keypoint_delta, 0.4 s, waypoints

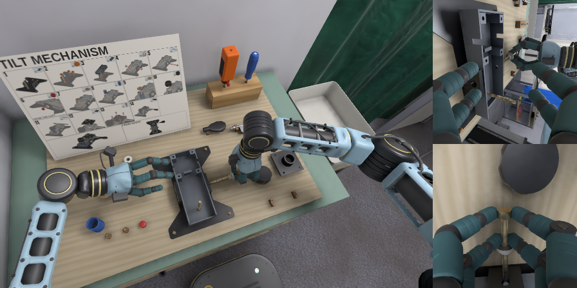R 145 645 257, 3 100 -7, 33 -7 -94, 12, tips 19 -15 130, 19 14 130, -19 9 131, -19 -10 131. L -82 577 213, 85 42 31, 40 -91 14, 59, tips 19 38 131, 19 -38 131, -19 -38 131, -19 38 131. Base. Camera 692, 9 87 48, 99 -11 0

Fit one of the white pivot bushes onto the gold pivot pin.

R483499494505500489496502512t500509496i500485494m500486493r500516492 L500500500502496500498504499t500500500i500500500m500500500r500500500 B500500500
